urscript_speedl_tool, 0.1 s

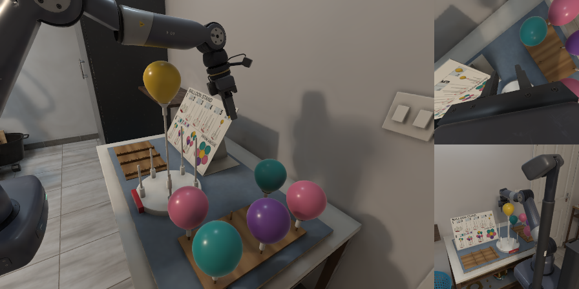R 55 204 636, 34 94 2, 22 -6 -97, 38. Base. Camera 1340, 2 45 90, 100 -5 0

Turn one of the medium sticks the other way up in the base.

speedl(in_tool([-0.225, -0.110, -0.014, -0.72, 0.19, 0.98]), a=5)
rq_move(195)
set_base([0.000, 0.000, 0.00])
